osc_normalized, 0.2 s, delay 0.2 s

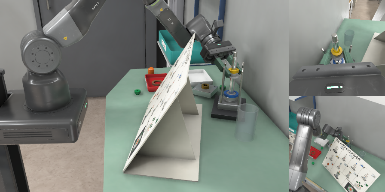R 683 10 144, 39 -78 -50, -89 -45 0, 39. Base. Camera 373 -956 531, 1 90 -44, 100 -2 -2

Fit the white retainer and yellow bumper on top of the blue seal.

[-0.002, 0.004, -0.088, 0.008, 0.005, 0.000, 0.99, 0.000, 0.000, 0.000]
